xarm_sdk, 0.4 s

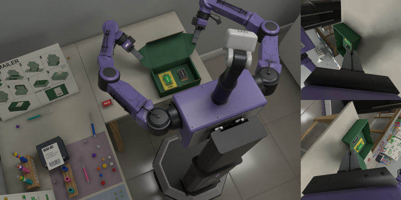R 500 -147 944, -47 48 -75, -70 32 64, 7. L 517 162 932, -60 -49 -63, 73 -3 -68, 6. Base. Camera -304 433 2321, 37 -15 -91, -37 -93 0
right.set_servo_cartesian([499.9, -146.9, 944.0, 139.2, 10.3, -123.7])
right.set_gripper_position(59)
left.set_servo_cartesian([516.7, 162.1, 931.5, -132.8, 22.2, 109.8])
left.set_gripper_position(58)
base.move(0.0, 0.0, 0.0)

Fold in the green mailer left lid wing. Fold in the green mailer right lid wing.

right.set_servo_cartesian([494.9, -143.4, 948.7, 143.7, 8.3, -127.8])
right.set_gripper_position(0)
left.set_servo_cartesian([509.7, 160.3, 939.0, -137.7, 17.6, 114.9])
left.set_gripper_position(0)
base.move(0.1, 0.0, 0.0)
